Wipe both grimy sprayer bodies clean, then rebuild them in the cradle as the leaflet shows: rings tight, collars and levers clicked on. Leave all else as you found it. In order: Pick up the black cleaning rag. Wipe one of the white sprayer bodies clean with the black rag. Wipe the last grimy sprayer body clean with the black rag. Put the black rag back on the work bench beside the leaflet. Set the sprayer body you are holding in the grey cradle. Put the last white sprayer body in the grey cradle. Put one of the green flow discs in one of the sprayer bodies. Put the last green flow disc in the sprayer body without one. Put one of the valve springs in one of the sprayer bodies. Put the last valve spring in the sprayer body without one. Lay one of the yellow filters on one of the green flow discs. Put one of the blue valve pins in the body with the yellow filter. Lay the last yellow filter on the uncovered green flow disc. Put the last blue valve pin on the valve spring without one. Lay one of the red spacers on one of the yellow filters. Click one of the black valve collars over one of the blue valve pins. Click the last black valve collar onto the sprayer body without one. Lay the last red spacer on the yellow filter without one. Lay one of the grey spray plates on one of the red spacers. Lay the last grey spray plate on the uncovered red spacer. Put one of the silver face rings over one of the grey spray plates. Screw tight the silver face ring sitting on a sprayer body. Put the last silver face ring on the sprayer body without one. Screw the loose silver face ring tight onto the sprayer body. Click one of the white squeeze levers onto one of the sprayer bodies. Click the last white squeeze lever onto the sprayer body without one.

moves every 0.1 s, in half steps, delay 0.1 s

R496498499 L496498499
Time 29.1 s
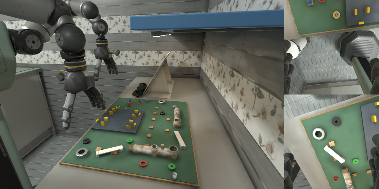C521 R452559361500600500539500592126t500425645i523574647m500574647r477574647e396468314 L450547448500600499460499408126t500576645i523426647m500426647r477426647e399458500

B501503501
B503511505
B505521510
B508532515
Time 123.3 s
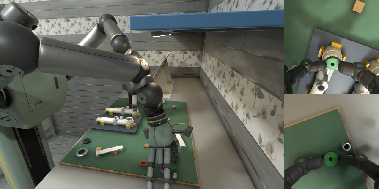C521 R524593337529592474453490412025t500478629i523601631m500520630r477602629e440503323 L490582415500600500507500400016t500519629i523417643m500485631r477417643e453484477

hold
Rt500503500m500497500 Lt500498499m500502500
Rt500505500m500495500 Lt500501500m500501500
Lm500499500
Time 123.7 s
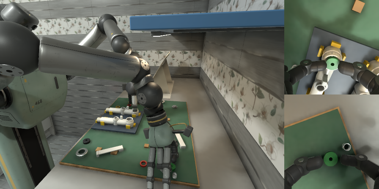C521 R524593337529592474453490412023t500479629i523602629m500519630r477602629e440503323 L490582414500600500507500400016t500519629i523417643m500485631r477417643e453484477

Rt500504500m500495500
Rm500496500 Lt500502500i500498499m500497500r500498499
Rt500498500m500499500 Lt500503500i500489493m500495500r500489493
Rt500500499i500497503m500496498r500499501 Li500487491r500487491
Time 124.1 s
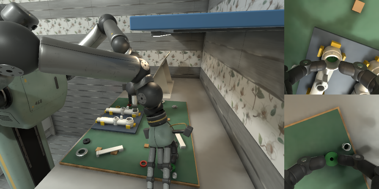C521 R524593337529592474453490412017t500482629i523602629m500516631r477602629e440503323 L490582414500600500507500400018t500520629i523417643m500484631r477417643e453484477

Rt500501498i500494505m500495496r500497503 Li500487491r500487491
Rt500503498i500494505m500494497r500495504 Li500491493r500490492
Ri500494505m500495498r500494505 Li500493495r500493495
Rt500504499i500494505r500494505 Li500495496r500496496
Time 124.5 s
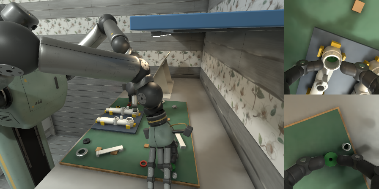C521 R524593337529592474453490412016t500481628i523597634m500515630r477599632e440503323 L490582414500600500507500400024t500522629i523402632m500480631r477401632e453484477

Ri500493505r500494505
Ri500496503r500493505
Rr500493504 Lr500496497
Ri500498501r500493504 Lr500496496
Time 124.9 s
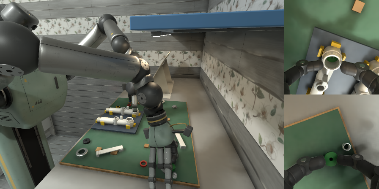C521 R524593337529592474453490412016t500482629i523591638m500515631r477591638e440503323 L490582414500600500507500400025t500522629i523398629m500480631r477402633e453484477

R495486502i500499501r500493504 L497492503500496500500t500496500m500503500
R490462509500498500500 L494480504500490500500t500498499i500501501m500504498r500498498
R473450534500494500500i500498501r500496503 L485480515500474500500t500499500i500499500m500502500r500497497
R447458571500488500500i500500499 L471494534498448499500m500501500
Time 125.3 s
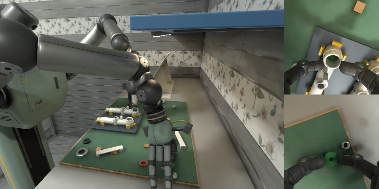C521 R522588338529592474454490412016t500482629i523591639m500515631r477584642e437499323 L489580415500600500513500401020t500520629i523398629m500482630r477401633e452483479

R432474598500486500500 L464506546498430499500t500498499i500502502m500503499r500498498
R429482605500486500500i500497501r500499500 L463510550500424500500t500499500i500501500m500501500r500496496
R431488606500486500500i500494504r500500499 L463512548500424500500m500501500r500496496e495514550
R428490607500486500500 L461512547500424500500t500499501i500498498m500499501r500498498e492514551
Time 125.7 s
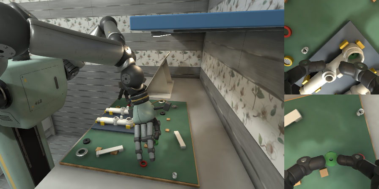C521 R510583356532592477462490408016t500482629i523589639m500515631r477582643e435494325 L483581424500600499555499417018t500520628i523399631m500484630r477402633e451486489

R426488608500486500500e487462557 L463510543500434500500t500499500i500498498e493516545
R426488608499486502500e484460565 L469512535501452503500t500499500r500495496e495516535
R434488594499488502500e491476555 L481508520500472500500
R445492577502490501500i500501499r500499501 L493504508500488500500
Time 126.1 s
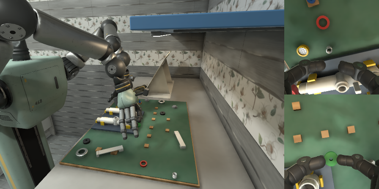C521 R492581383534592480474489404016t500482629i523583643m500515631r477583642e432486340 L475584434500600500589500454018t500519629i523402633m500483631r477402633e449489501

R466496547502494501500 Li500497498
R484498519 Lr500498498
Ri500498500 L497498497i500496496
hold
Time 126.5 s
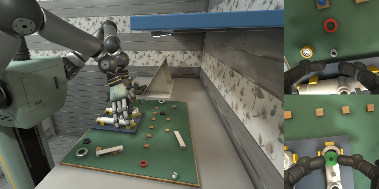C521 R486580392535592482477490403016t500482629i523584642m500515631r477582643e431485343 L475585434500600499590500456018t500519629i523400632m500483631r477399630e449490501

Lr500498498
Lr500497497
L498502499
R499502497 L502514501
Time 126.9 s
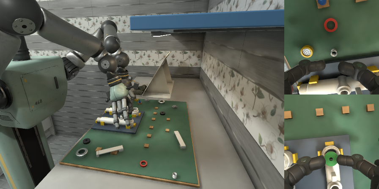C521 R486580392534592482477490403016t500482629i523582643m500515631r477582643e432485343 L475584434500600500590500456018t500519629i523398629m500483631r477399631e449490501

R500506496 L504528502502500501500
R499508497 L502530501
R499506497 L500524500
R498504499 L498512499
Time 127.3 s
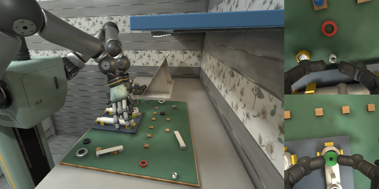C521 R487582391534592482477490403016t500482629i523582643m500515631r477582643e432486343 L476590434500600500590500456018t500519629i523398629m500483631r477399631e452492500

R498504499
R496506498
hold
R498502499
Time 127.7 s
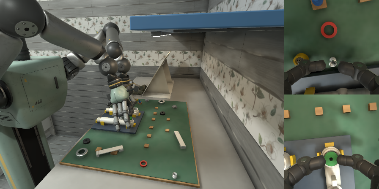C521 R487583391534592482477490403016t500482629i523582643m500515631r477582643e433486343 L476591435500600500590500456018t500519629i523398629m500483631r477399631e452493500

hold
hold
hold
hold
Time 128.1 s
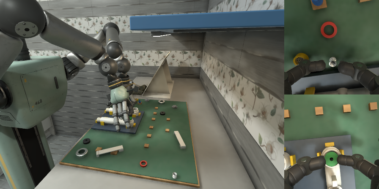C521 R487583392534592482477490403016t500482628i523582643m500516631r477582643e433486343 L476591434500600500590500456018t500519629i523398629m500483631r477399631e452493500

hold
L499498497
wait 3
Rt500501500m500497499 Lt500497500m500504500r500498498
Rt500500499m500499500 Lt500495500m500505500
Rt500499500m500501500 Lm500505500
Lt500496500m500505500
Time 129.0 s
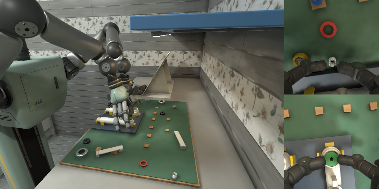C521 R487583392534592482477490403016t500482628i523582643m500516631r477582643e433486343 L476591434500600500590500456013t500517629i523398629m500486631r477400631e452493500

Rt500498501m500502500 Lt500496500m500505500
Rt500497501i500501499m500503500r500501499 Lm500505500
Rt500495501m500504500 Lt500501499m500501499
Rt500494501 Lt500499498i500502502m500504497r500499499
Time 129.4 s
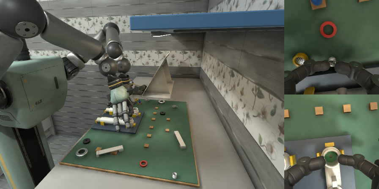C521 R487583392534592482477490403019t500481628i523582642m500518631r477582643e433486343 L476591434500600500590500456006t500514630i523398629m500490632r477400632e452493500

Ri500501500 Lt500498498i500505504m500506496r500502502
Rt500495501 Lt500497498i500506505m500505497r500505504
Lt500496498i500506505r500505504
Rt500497502 Li500506505r500505504
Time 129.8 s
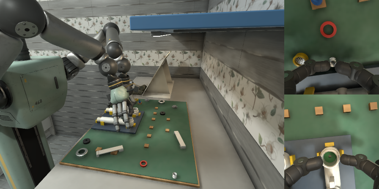C521 R487583392534592482477490403026t500477627i523583642m500521631r477583642e433486343 L476591434500600500590500456006t500514629i523402633m500491631r477404635e452493500

Li500507505m500505497r500504503
Li500507504
Li500507504
R501494492t500503502i500519487m500496499r500520487 L498490499500502500500i500507504
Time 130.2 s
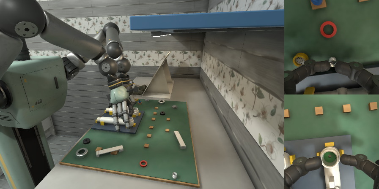C521 R487583392534592482477490403027t500476628i523583642m500521631r477583642e433486343 L476591434500600500590500456006t500514629i523411639m500491631r477408638e452493500

R506482485500498500500t500501501m500497499 L496476498500508500500
R520480461500494500500t500504499i500512492m500494497r500512492 L498462495500526500500i500505503r500501501
R538492427500492500500t500504498i500497502m500494497r500498502 L497452490500554500500e480470490
R552504405500490500500t500501500i500503498m500500501r500502498 L496452477500572500500e482466480
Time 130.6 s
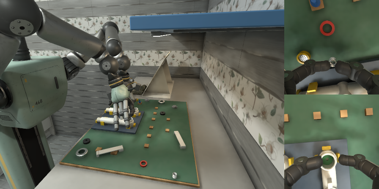C521 R489580388535592483479490403022t500478629i523599631m500517630r477600631e432486339 L476587434500600500586500448006t500514629i523416642m500491631r477408638e450491500

R555508397500488500500m500502502 L497464464500576500500e491472468
R557508398501488498500t500501500i500504497m500499500r500503497 L495476455500576500500e498478458
R555508403501488498500t500502500i500502499m500501500r500503498 L494486446500574500500
R553506403500488500500t500502500 L493492448500564500500
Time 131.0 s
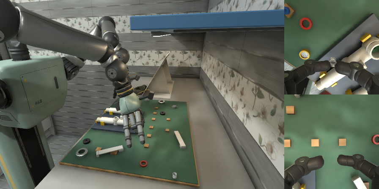C521 R502582366536592486488490401019t500479629i523602630m500516630r477601630e430489324 L476579427500600500544500410006t500514629i523418643m500491631r477410639e448484494

R553506401500488500500 L495494455500548500500
R555508402501488498500e499536450 L497496471498530499500
R555508402499488497500e504542454 L498498488
R548506414499490497500e507544462
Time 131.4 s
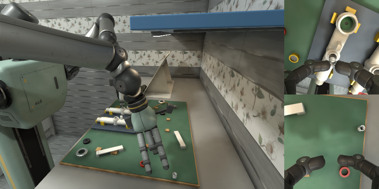C521 R516584341537592490498490400018t500481628i523602630m500517630r477603629e428497309 L475578417500600500507500400006t500514629i523418643m500491631r477410639e449482485

R537504435499492497500e509536473
R522502457
R508498481
R500496500500500500500
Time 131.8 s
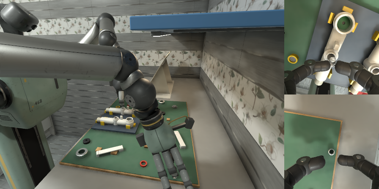C521 R524586328538592492503490401018t500481628i523602630m500517630r477603629e429502305 L475578417500600500507500400006t500514629i523418643m500491631r477410639e449482486

R498496504
hold
hold
hold
hold
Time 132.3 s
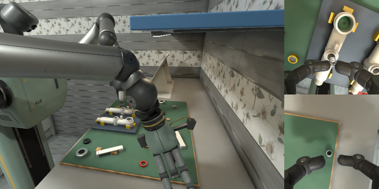C521 R524585329538592492503490401018t500481628i523602630m500517630r477603629e429502305 L475578418500600500507500400006t500514629i523418643m500491631r477410639e449482486

R497498501
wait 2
R501516503 L498502504
R503532503 L500506506
R504532502 L498508504
R504524500 L497506501
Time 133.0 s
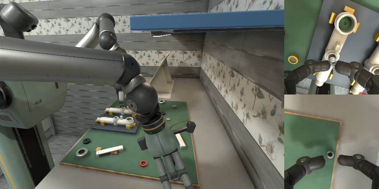C521 R524590329538592492503490401018t500481628i523602630m500517630r477603629e431504305 L475579418500600500507500400006t500514629i523418643m500491631r477410639e449482486

R500512500 L498504499
L498504499
L497506501
L497508501
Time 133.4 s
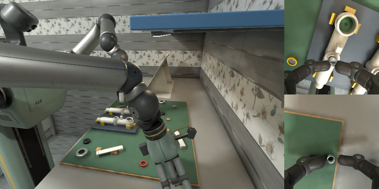C521 R525593329538592492503490401018t500481628i523601630m500517630r477603629e431505305 L475580418500600500507500400006t500514629i523418643m500491631r477410639e450483486

L499504502
hold
hold
hold
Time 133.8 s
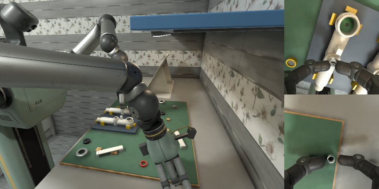C521 R525593329538592492503490401018t500481628i523601630m500517630r477603629e431505305 L475581418500600500507500400006t500514629i523418643m500491631r477410639e450483486

Rt500503500m500497500 Lt500498499m500503499
Rt500504500m500496500 Lt500499500m500501500
Rt500504500m500495500 Lt500501500m500499500
Rt500504500m500495500
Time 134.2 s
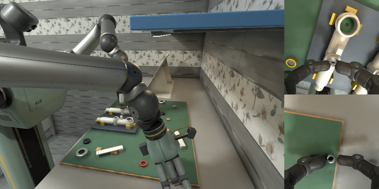C521 R525593329538592492503490401013t500484629i523601630m500514630r477603629e431505305 L475581418500600500507500400006t500514629i523418643m500490631r477410639e450483486

Rt500503500m500495500 Lt500502500m500498500
Rt500503500m500495500 Lt500504500i500491495m500494500r500495496
Rt500499500m500499500 Li500487492r500491493
Rt500501499i500499500m500497498r500498502 Lt500502500i500485490r500492494
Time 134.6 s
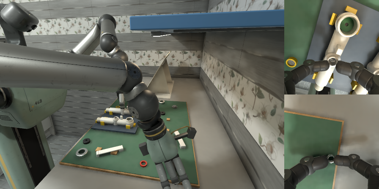C521 R525592329538592492503490401007t500486629i523601630m500510631r477603629e431505305 L475581418500600500507500400010t500516629i523416642m500488631r477409639e450483486

Rt500502498i500496503m500495497r500494505 Li500488491r500494495
Ri500494505m500496497 Li500492493r500496497
Rt500503499i500496503m500496498r500494505 Li500495496r500495495
Rt500502500m500497499r500494505 Lr500495496
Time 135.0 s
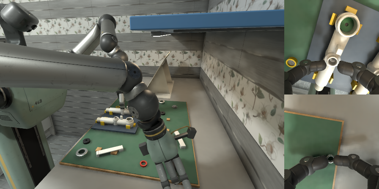C521 R525592329538592492503490401007t500486629i523594636m500510630r477598633e431505305 L475581418500600500507500400016t500518629i523400631m500484631r477402633e450483486

Rt500502499i500502499r500494504 Li500498499
Rr500498501
Ri500504497r500501499
R496488500r500499501 L500492506500496500500t500503500m500497500
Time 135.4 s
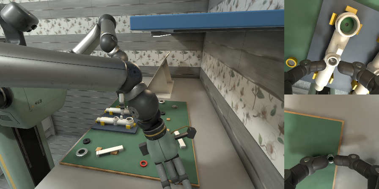C521 R525592329538592492503490401007t500486629i523594637m500510631r477592637e431505305 L475581418500600500507500400016t500518629i523398629m500484631r477397629e450483486

R493466501 L503480519500488500500t500506500m500493500
R478444517 L511482548501470498500
R455434542r500500499 L521496586501446498500e484512560
R440448568 L526510610500432500500e484524576
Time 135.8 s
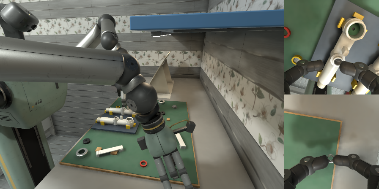C521 R521584331538592492503490401007t500486629i523595636m500510631r477591638e427500305 L477579425500600500524500403027t500523629i523398630m500478631r477397629e447484495

R430474586 L530512618500428500500e483530579
R427492595r500500501 L532514617500428500500e482534577
R425498595 L533514615502428501500e480534570
R425498593 L526514601503438499500
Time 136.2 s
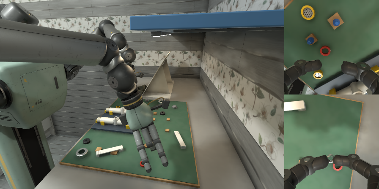C521 R508579348538592492503490401007t500486629i523595636m500510631r477592637e425495307 L484581448500600499567499426029t500524629i523398630m500477631r477397629e444489509

R424498596m500496498r500502498 L519518581503452499500
R425498593t500502499 L511514548503470499500
R425500593e512476555 L503506519
R424500592
